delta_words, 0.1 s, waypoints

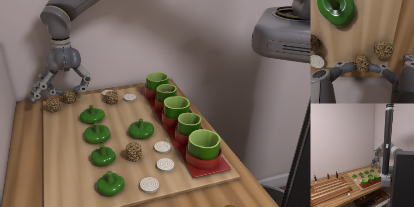R -316 523 986, -2 100 -1, -95 -2 -30, 35, tips 0 -31 158, 30 116 164, 0 27 160, -30 117 163. Base. Camera 569, 0 50 87, 100 1 0

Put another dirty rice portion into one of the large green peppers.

R up 3 tipright 1 close 15t500503499i500495504m500495498r500492505 B500500500
